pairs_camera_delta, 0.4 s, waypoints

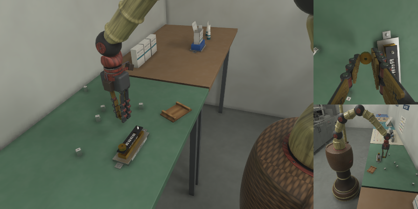R -134 37 893, 6 82 56, 85 25 -47, 25. Base. Camera 618, -7 -82 -57

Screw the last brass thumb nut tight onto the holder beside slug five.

position x=+36 y=+9 z=-19 rotation rx=-3.2 ry=-40.1 rz=-27.5 grip=-5 | base forward=+0 left=+0 turn_left=+0.0
